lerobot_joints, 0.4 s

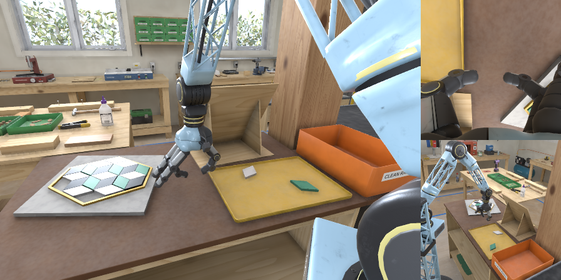R joints 34 33 -2 115 3 31 -89, 535 -346 927, 0 0 -100, 64 77 0, 46, tips 0 -35 158, 30 125 157, 0 33 160, -30 123 158. Torso joints 543. Base. Camera 197 210 1329, 41 -82 -39, -89 -45 1
{"j1.pos": 34.3, "j2.pos": 33.4, "j3.pos": -2.4, "j4.pos": 115.4, "j5.pos": 3.0, "j6.pos": 31.1, "j7.pos": -89.0, "grip.pos": 30, "thumb_x.pos": 0.0, "thumb_y.pos": -35.5, "thumb_z.pos": 158.2, "index_x.pos": 30.3, "index_y.pos": 124.9, "index_z.pos": 156.8, "middle_x.pos": 0.0, "middle_y.pos": 33.4, "middle_z.pos": 160.0, "ring_x.pos": -30.3, "ring_y.pos": 123.1, "ring_z.pos": 158.5, "t1.pos": 543.4, "forward.pos": 0.0, "left.pos": 0.0, "turn_left.pos": 0.0}

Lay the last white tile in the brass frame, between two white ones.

{"j1.pos": 43.1, "j2.pos": 33.4, "j3.pos": -4.9, "j4.pos": 115.7, "j5.pos": 5.1, "j6.pos": 30.9, "j7.pos": -89.9, "grip.pos": 30, "thumb_x.pos": 0.0, "thumb_y.pos": -35.8, "thumb_z.pos": 158.3, "index_x.pos": 30.3, "index_y.pos": 125.4, "index_z.pos": 156.5, "middle_x.pos": 0.0, "middle_y.pos": 33.6, "middle_z.pos": 160.0, "ring_x.pos": -30.3, "ring_y.pos": 125.0, "ring_z.pos": 156.7, "t1.pos": 543.3, "forward.pos": -0.1, "left.pos": -0.1, "turn_left.pos": 0.0}
